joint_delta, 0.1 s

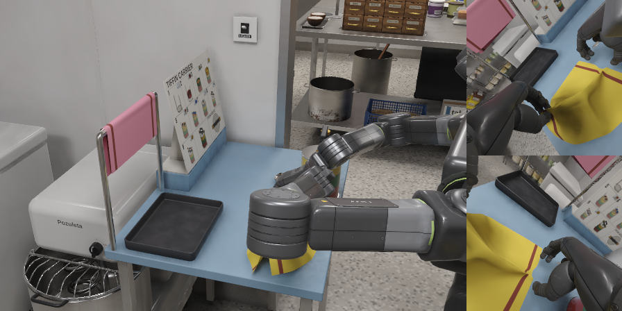R joints 67 35 -77 116 -146 84 -113, 473 -82 876, 3 -3 -100, 99 16 2, 47, tips 15 16 124, 24 78 125, 6 78 125, -10 40 66, -21 39 60. L joints 104 42 -114 127 46 -65 92, 432 107 910, 2 -4 -100, -99 15 -2, 0, tips 16 -44 122, 23 -57 125, 6 -54 124, -10 -43 56, -22 -42 51. Torso joints 279. Base. Camera 15 1025 1642, 45 -77 -45, -87 -50 0

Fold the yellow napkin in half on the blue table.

R501499501500502502500502t500498500i500501500m500500500r500500500l500500500 L502501502501504499499500t500491496i499506497m500503498r500500500l500500500 B500500500
